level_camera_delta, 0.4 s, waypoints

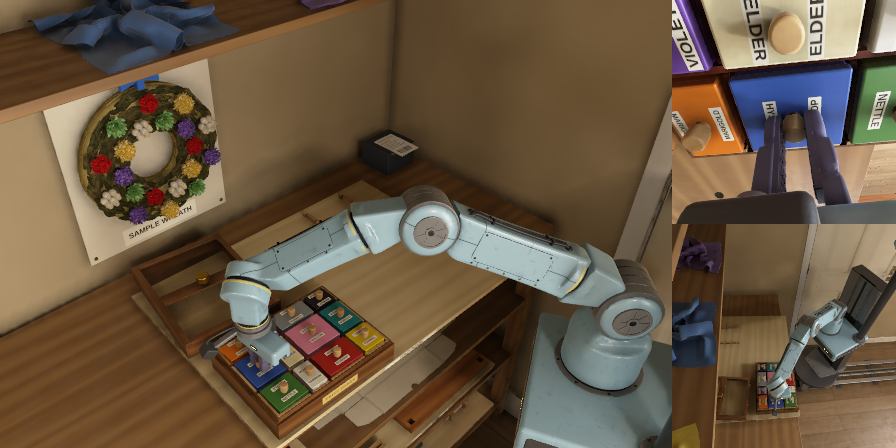R -151 930 796, 1 100 -1, 74 -1 -67, 14. Camera 1015, 0 60 80, 100 0 0

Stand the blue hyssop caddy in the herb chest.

R500501500500501500526
